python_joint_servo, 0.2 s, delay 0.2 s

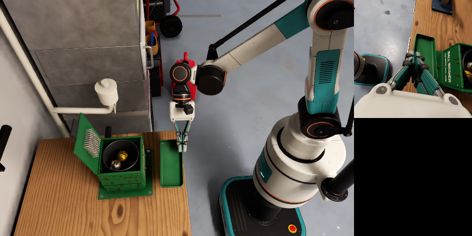R joints 15 18 137 40 98 80, 514 34 147, 4 65 -76, 100 -6 0, 2. Torso joints 116. Camera 578 556 968, -5 -62 -78, -100 8 0
arm.servo_j([0.269, 0.308, 2.390, 0.695, 1.703, 1.404])
arm.gripper.move(0.002)
torso.move(0.116)

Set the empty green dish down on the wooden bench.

arm.servo_j([0.272, 0.623, 2.657, 0.903, 1.773, 1.405])
arm.gripper.move(0.000)
